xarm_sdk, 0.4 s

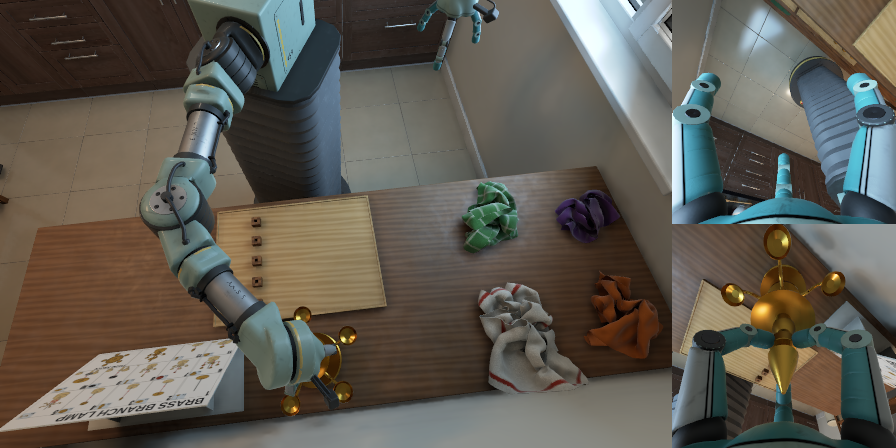R 402 -703 305, 0 -1 -100, -84 -54 0, 22, tips 0 -20 132, 17 9 133, -16 9 132. L 471 112 426, 0 0 -100, 0 -100 0, 142, tips 0 82 147, 71 -41 147, -71 -41 147. Base. Camera 481 -685 1010, -15 36 -92, 94 34 -2
right.set_servo_cartesian([402.0, -703.2, 304.9, 179.9, -0.7, -57.1])
right.set_gripper_position(131)
right.move_thumb(0.0, -20.0, 132.1)
right.move_index(16.8, 8.7, 132.6)
right.move_middle(-15.7, 8.7, 132.0)
left.set_servo_cartesian([471.1, 112.1, 425.9, -179.9, 0.1, 0.1])
left.set_gripper_position(850)
left.move_thumb(0.0, 82.0, 146.6)
left.move_index(71.1, -41.0, 146.5)
left.move_middle(-71.1, -41.0, 146.5)
base.move(0.0, 0.0, 0.0)

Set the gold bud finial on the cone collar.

right.set_servo_cartesian([401.6, -703.0, 296.1, 180.0, -0.8, -57.1])
right.set_gripper_position(43)
right.move_thumb(0.0, -15.5, 129.5)
right.move_index(10.4, 5.0, 129.1)
right.move_middle(-9.2, 5.0, 128.2)
left.set_servo_cartesian([470.7, 112.3, 426.2, -179.9, 0.1, 0.1])
base.move(-0.1, -0.1, 0.0)
